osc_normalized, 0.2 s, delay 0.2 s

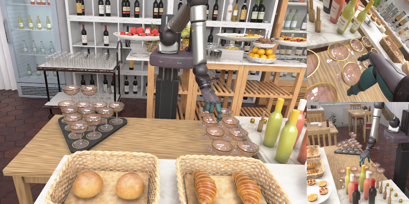R 441 286 136, 0 0 -100, 80 60 0, 96, tips 15 -12 123, 21 102 125, 7 106 125, -10 40 66, -21 39 59. Base. Camera 1530 151 639, -91 -14 -39, -17 98 4

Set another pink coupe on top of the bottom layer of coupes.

[0.013, 0.005, -0.101, 0.000, 0.000, 0.000, -1.00, 0.000, 0.000, 0.000, 0.000, 0.000, 0.000, 0.000, 0.000, 0.000, 0.000, 0.000, 0.000, 0.000, 0.000, 0.000, 0.000, 0.000, 0.000]
